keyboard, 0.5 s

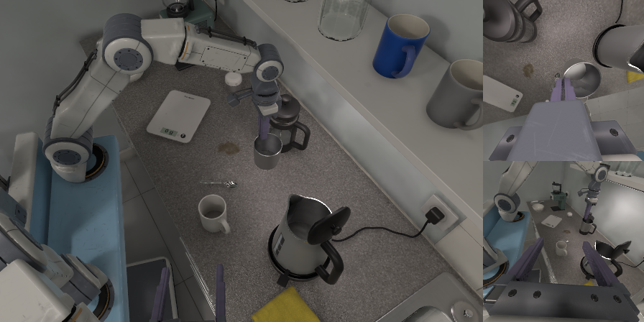R -83 609 181, -4 38 92, 100 -1 5, 80. L 58 782 621, 1 100 -3, 35 -3 -94, 4. Camera 1074, 0 83 56, 100 0 0

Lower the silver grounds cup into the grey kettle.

L> d55 r25 s112 k1 q6 x4
